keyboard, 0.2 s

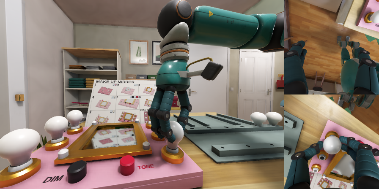R 71 83 209, 1 100 -1, -79 0 -62, 40, tips 0 -29 145, 12 27 146, -12 30 147. L -358 -41 14, 0 100 0, 94 0 34, 126, tips 0 75 145, 12 -74 147, -12 -74 147. Base. Head -20 2. Camera 177, 0 3 100, 100 0 0

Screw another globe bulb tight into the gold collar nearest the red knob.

R> r1 q2 z2 thumb 0 -9 2 index 0 6 1 middle 0 9 2
